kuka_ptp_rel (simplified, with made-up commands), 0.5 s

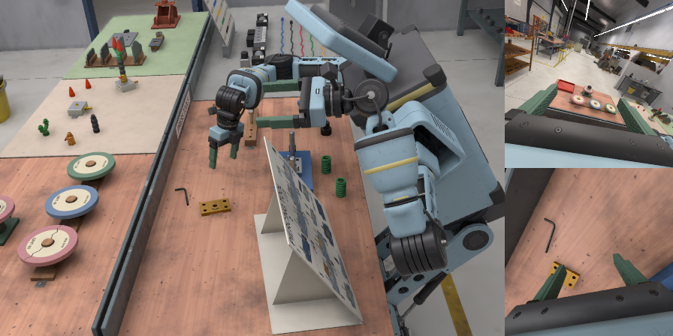R joints 117 18 -83 86 -102 90 105, 578 -48 99, 19 3 -98, -60 -79 -15, 86. L joints 73 80 23 129 77 -76 -137, 412 410 512, 99 -11 -7, -10 -98 16, 110. Torso joints 373. Base. Camera 363 1425 1013, 7 -84 -54, -100 -4 -7

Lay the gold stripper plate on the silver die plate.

R: PTP_REL {A1 1.13, A2 -9.78, A3 -1.66, A4 -9.75, A5 -0.28, A6 -1.40, A7 -18.86}
L: PTP_REL {A1 -0.03, A2 -0.08, A3 0.07, A4 -0.02, A5 -0.02, A6 -0.06, A7 -0.06}
